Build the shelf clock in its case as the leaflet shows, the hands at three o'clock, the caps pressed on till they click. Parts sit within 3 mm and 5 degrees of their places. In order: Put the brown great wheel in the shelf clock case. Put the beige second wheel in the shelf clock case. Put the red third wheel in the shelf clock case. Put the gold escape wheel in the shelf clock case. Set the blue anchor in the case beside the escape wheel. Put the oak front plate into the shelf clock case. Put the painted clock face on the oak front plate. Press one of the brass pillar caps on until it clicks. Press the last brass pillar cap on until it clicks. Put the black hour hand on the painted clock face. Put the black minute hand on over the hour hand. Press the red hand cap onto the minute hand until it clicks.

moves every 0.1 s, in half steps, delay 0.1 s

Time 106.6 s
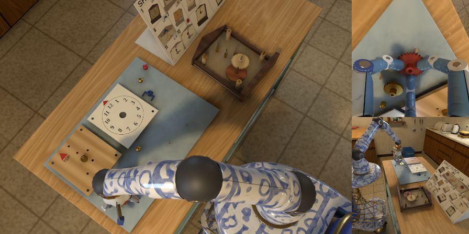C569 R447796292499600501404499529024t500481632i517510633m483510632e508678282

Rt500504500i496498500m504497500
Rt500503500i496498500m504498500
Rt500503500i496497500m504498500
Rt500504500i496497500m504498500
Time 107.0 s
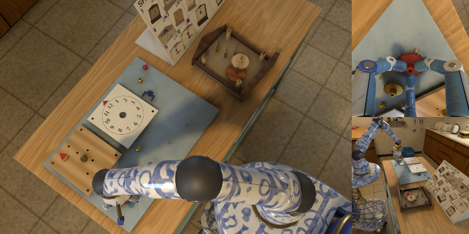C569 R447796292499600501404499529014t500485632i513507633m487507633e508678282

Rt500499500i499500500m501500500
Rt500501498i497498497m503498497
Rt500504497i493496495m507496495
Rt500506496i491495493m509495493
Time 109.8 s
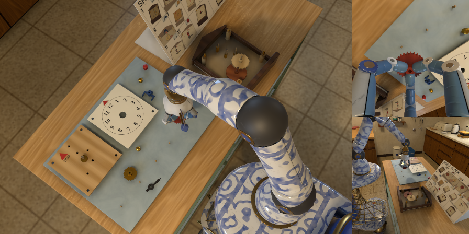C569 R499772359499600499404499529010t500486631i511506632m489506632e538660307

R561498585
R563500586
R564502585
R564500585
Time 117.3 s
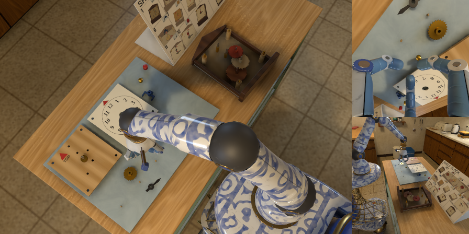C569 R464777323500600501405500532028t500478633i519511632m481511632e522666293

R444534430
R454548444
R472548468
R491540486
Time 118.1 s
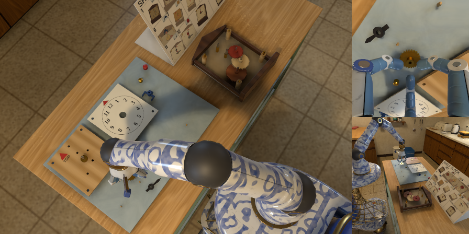C569 R454789311499600500405499532028t500478633i519511632m481511632e512674288

R500502500
R500514500
R502526501
R502530501
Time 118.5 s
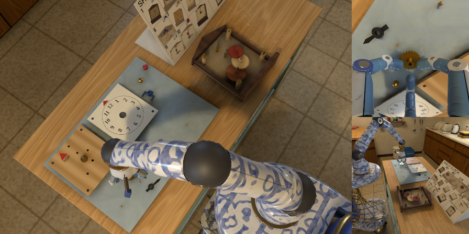C569 R454792311499600500405499532028t500478633i519511632m481511632e511675288

R499526502
R500516500
hold
hold
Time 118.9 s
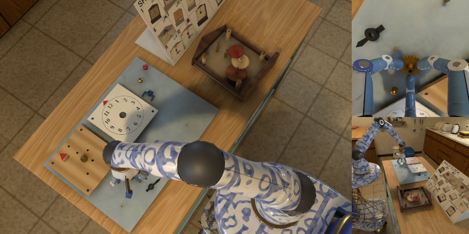C569 R454796311499600500405499532028t500478633i519511632m481511632e509677289

hold
Rt500506500i496498500m504498500
hold
Rt500505500i496498500m504498500
Rt500504500i496498500m504498500
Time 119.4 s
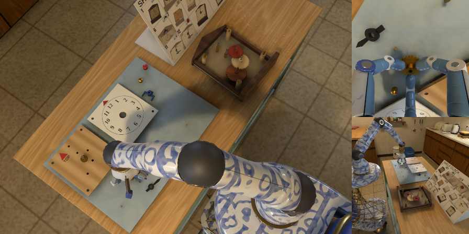C569 R454796311499600500405499532020t500483633i516509633m484509632e509677289

Rt500504500i496498500m504497500
Rt500504500i496498500m504497500
Rt500499500i496497500m502499500
Rt500502498i497498498m503499498
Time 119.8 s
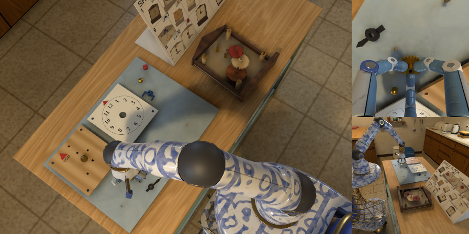C569 R454796311499600500405499532012t500486633i512507633m488507633e509677289

Rt500505496i494497495m506497495
Rt500506496i493496494m507496494
Rt500504497i495497496m505497496
hold
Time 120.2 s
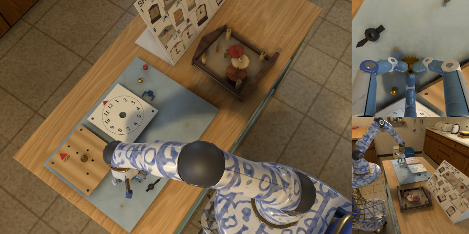C569 R454796311499600500405499532011t500487632i511506632m488507632e509677289

hold
R500488500
R500476500
R502460501
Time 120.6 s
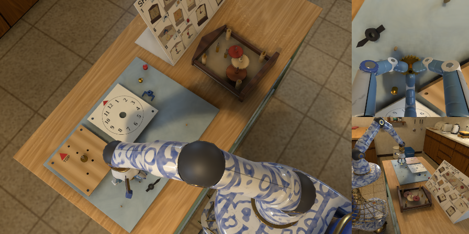C569 R454794311499600500405499532011t500486632i511506632m488507632e510676289

R502444504
R511426515t500504498i494497496m506496496
R523418531500502500500t500505497i493497495m507495495
R539434553500506500500i492496494m508495495
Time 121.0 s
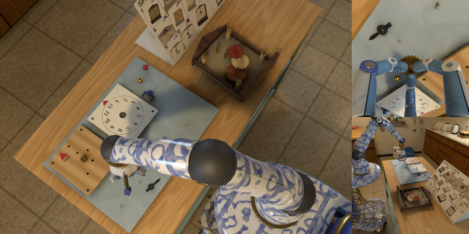C569 R455781313499600500405499532011t500486632i511506632m488507632e519668289

R553456570501510498500
R560474581501512498500
R564488582498514499500
R565496583498512499500
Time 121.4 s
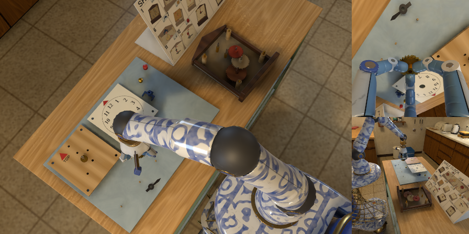C569 R467772328498600501408498539010t500487632i511506632m488507632e527663295

R563498584500510500500
R563498584500512500500
R563498584501512498500
R564500585501510498500e508502528
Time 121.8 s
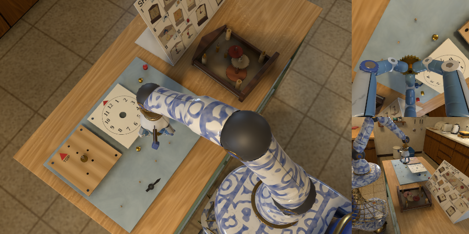C569 R482772347498600500412498548010t500487632i511506632m488506632e531662302

R564500585500510500500
R563498584500512500500
R564500585501512498500
R563500584501512498500
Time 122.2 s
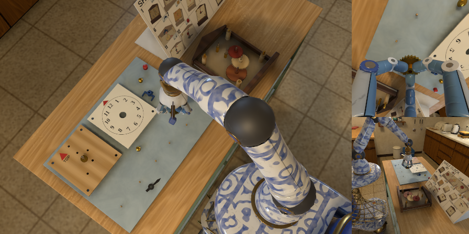C569 R496772365499600500416499555010t500487632i511506632m488506632e533663310

R563498584500512500500
R563498584500510500500
R564500585500510500500
R564500585500512500500
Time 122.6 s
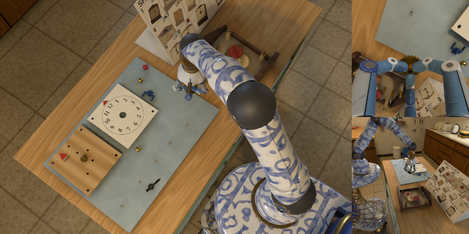C569 R510772384499600500421499561010t500487632i511506632m488506632e536667320

R564500585503512500500
R564500585503510500500
R564498585500510500500
R563500584500512500500
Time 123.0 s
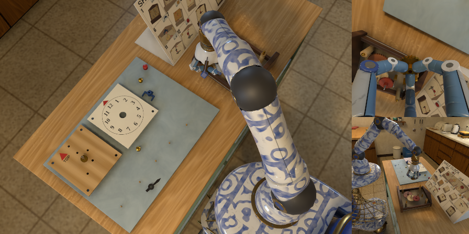C569 R525772402499600500426500568010t500487632i511506632m488506632e539674333

R563504584502512501500
R558512580503512500500e515550556
R553522570503510500500e514550552
R534532546
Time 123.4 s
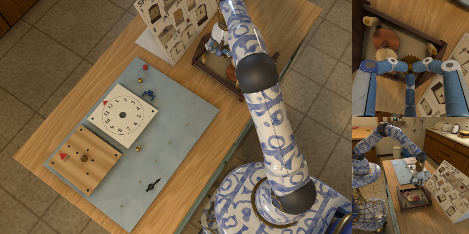C569 R538774420499600499433500574010t500487632i511506632m488507632e543684345

R517532523502502501500
R505520507
hold
hold
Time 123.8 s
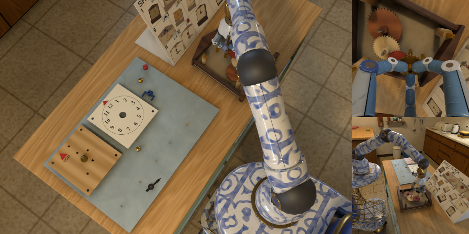C569 R542779425499600500434499575010t500487632i511506632m488507632e544688348

hold
hold
R499508502501500498500
R497516500504500498500
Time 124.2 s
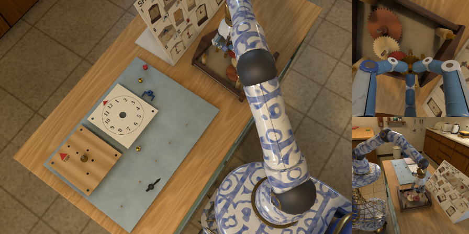C569 R542780425499600500434499575010t500487632i511506632m488507632e544688348

R498518499
R498518499
R500528500
R500534500
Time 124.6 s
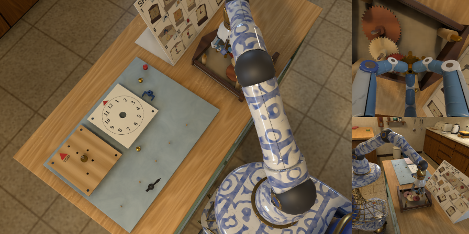C569 R542785425499600502434498575010t500487632i511506632m488507632e543689349

R500530500
R500522500
R500510500i492497494m508494494
hold
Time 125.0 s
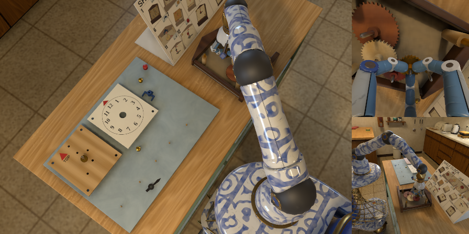C569 R542790425499600502434498575010t500487632i511506632m488506632e543692350

hold
R500500500t500503499i496498498m504497498
Rt500501500i500499500m501500500
Rt500499500i501500500m499501500
Rt500498500i501501500m499501500
Rt500497499i502501499m498501499
Rt500497500i502502500m498501500
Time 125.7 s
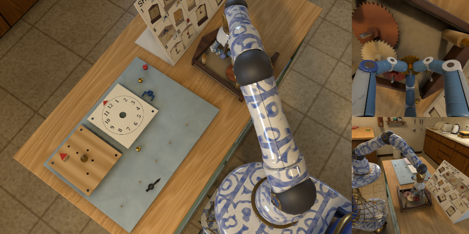C569 R542790425499600502434498575014t500485632i513507632m487508632e543692350

Rt500494500i506504500m494503500
Rm495503501
hold
hold
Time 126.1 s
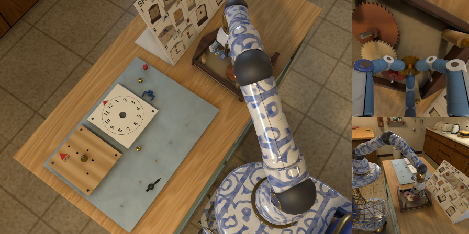C569 R542790425499600502434498575026t500479632i518510632m482510632e543692350

hold
Ri500500501
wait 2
R500478500
R497456497
R479442487
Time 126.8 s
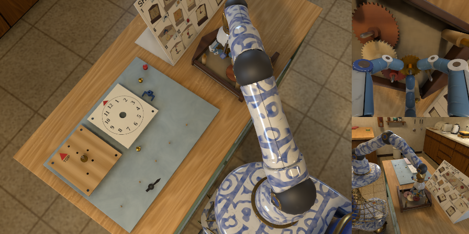C569 R542787425499600502434498575028t500478632i519511633m481511633e543689349

R457440476498502499500
R434456464498508499500
R416478453498510499500
R409492450498510499500
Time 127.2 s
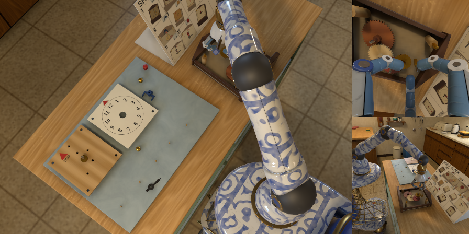C569 R531776419500600502437498577028t500478632i519511633m481511633e537683341

R409500450499510502500
R409500450499510502500
R409500450498510499500
R407500451500508500500e454504465
